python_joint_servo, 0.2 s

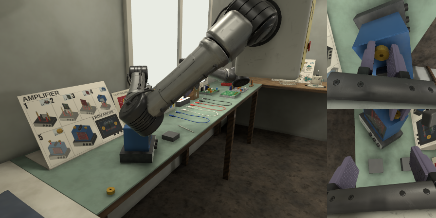R joints 34 39 -55 124 66 -53 143, 404 -30 993, 14 80 -58, 96 4 29, 94. L joints 39 28 -50 103 49 -106 145, 481 149 909, 0 0 -100, -100 -4 0, 25. Torso joints 405. Base. Camera -113 850 1209, 53 -79 -29, -83 -56 0
right.servo_j([0.599, 0.681, -0.954, 2.169, 1.158, -0.926, 2.491])
right.gripper.move(0.094)
left.servo_j([0.684, 0.492, -0.875, 1.803, 0.851, -1.850, 2.535])
left.gripper.move(0.025)
torso.move(0.405)
base.move(0.000, 0.000, 0.000)

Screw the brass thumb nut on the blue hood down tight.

left.servo_j([0.722, 0.517, -0.933, 1.803, 0.891, -1.815, 2.259])
left.gripper.move(0.000)
